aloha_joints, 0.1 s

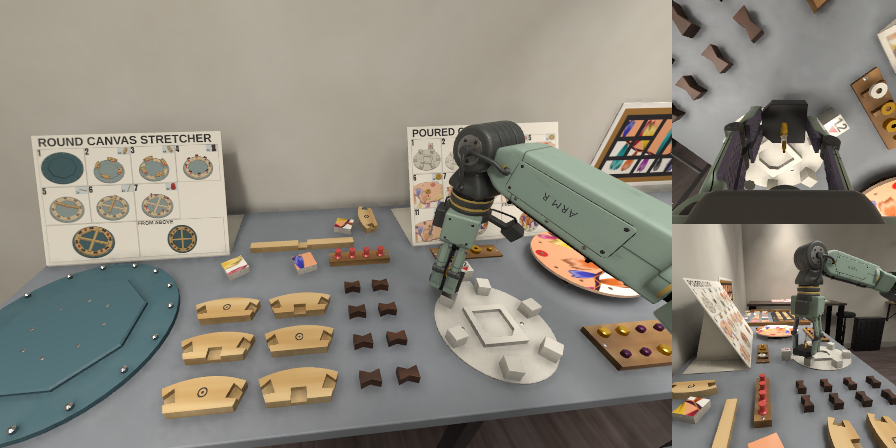R joints 84 109 -75 102 -68 99 147, 635 -227 944, 1 0 -100, 82 -57 1, 55. Torso joints 569. Base. Camera 245 -2 1318, 83 -2 -55, -2 -100 0
[1.468, 1.904, -1.306, 1.781, -1.184, 1.737, 2.572, 0.46, 0.569, 0.000, 0.000, 0.000]

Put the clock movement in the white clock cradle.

[1.523, 1.875, -1.278, 1.798, -1.200, 1.764, 2.373, 0.38, 0.569, 0.000, 0.000, 0.000]
